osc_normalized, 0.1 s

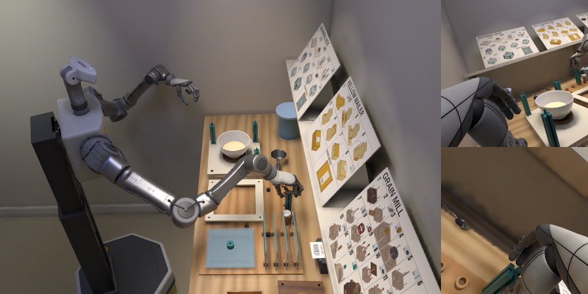R 781 -475 142, 12 -6 -99, 92 -38 13, 43, tips 14 21 134, 25 80 136, 7 80 135, -11 44 71. L 589 264 236, 19 -52 -83, -81 40 -44, 40, tips 14 -23 134, 26 -79 135, 7 -79 135, -11 -43 71. Base. Camera 139 -1576 1432, 24 74 -63, 93 -35 -6

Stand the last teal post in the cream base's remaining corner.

[-0.001, -0.001, -0.019, 0.000, 0.000, 0.000, 0.17, 0.000, 0.000, 0.000, 0.000, 0.000, 0.000, 0.000, 0.000, 0.000, 0.000, 0.000, 0.000, 0.000, 0.000, 0.000, 0.000, 0.000, 0.000, 0.23, 0.000, 0.000, 0.000, 0.000, 0.000, 0.000, 0.000, 0.000, 0.000, 0.000, 0.000, 0.000, 0.000, 0.000, 0.000]
